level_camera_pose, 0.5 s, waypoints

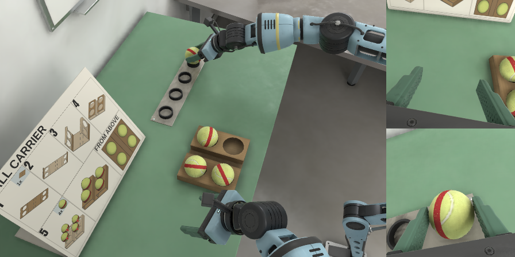R -3 853 991, -69 64 34, 44 0 90, 62. L 2 773 320, -62 71 34, 50 2 87, 79. Base. Camera 904, 0 80 60, 100 1 0
R499713498431564534544500590062 L501693330438571534550502587079 B500500500

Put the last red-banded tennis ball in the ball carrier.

R500709497431564534544500590057
